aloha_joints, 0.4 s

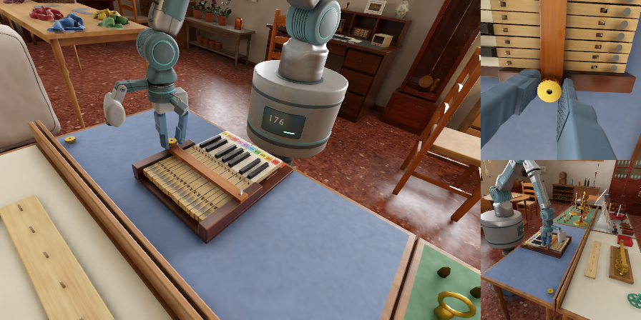R joints 32 43 112 1 24 90, 458 -260 802, 1 1 -100, 84 -54 0, 27. Torso joints 183. Base. Camera 920 119 1196, -76 -25 -60, -39 92 10
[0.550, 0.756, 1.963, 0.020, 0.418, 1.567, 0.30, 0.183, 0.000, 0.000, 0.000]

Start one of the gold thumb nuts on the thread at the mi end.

[0.572, 0.752, 1.982, 0.008, 0.401, 2.536, 0.00, 0.183, 0.000, 0.000, 0.000]
